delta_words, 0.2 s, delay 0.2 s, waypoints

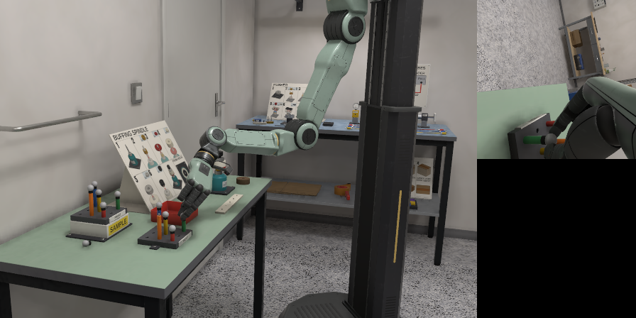R -154 450 1350, -53 83 -17, 24 -5 -97, 3, tips 18 40 148, 21 69 151, 8 54 77, -14 52 68. Base. Camera 523, 0 21 98, 100 -2 0

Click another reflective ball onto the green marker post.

R right 1 down 3 away 1 tipright 1 close 3t504521493i504477491m500500500r500500499 B500500500
